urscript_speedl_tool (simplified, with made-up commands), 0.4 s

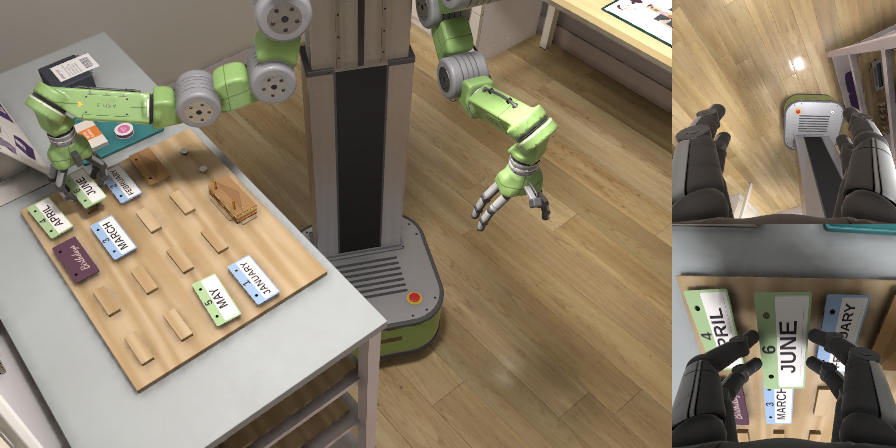R -623 1213 1167, -1 100 0, 76 0 65, 54, tips 18 -35 147, 18 35 147, -18 35 147, -18 -35 147. L 362 1186 1035, 0 100 0, -98 0 -20, 126, tips 18 74 147, 18 -74 147, -18 -74 147, -18 74 147. Base. Camera 1285, -1 76 65, 100 2 0

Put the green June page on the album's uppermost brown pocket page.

right: speedl(in_tool([-0.136, 0.151, -0.041, 0.00, 0.00, 0.02]), a=5)
right: rq_move(177)
right: set_thumb([0.000, 0.000, 0.000])
right: set_index([0.000, 0.000, 0.000])
right: set_middle([0.000, 0.000, 0.000])
right: set_ring([0.000, 0.000, 0.000])
left: speedl(in_tool([0.000, -0.001, 0.000, 0.00, 0.00, 0.00]), a=5)
left: rq_move(0)
left: set_thumb([0.000, 0.000, 0.000])
left: set_index([0.000, 0.000, 0.000])
left: set_middle([0.000, 0.000, 0.000])
left: set_ring([0.000, 0.000, 0.000])
set_base([0.000, 0.000, 0.000])
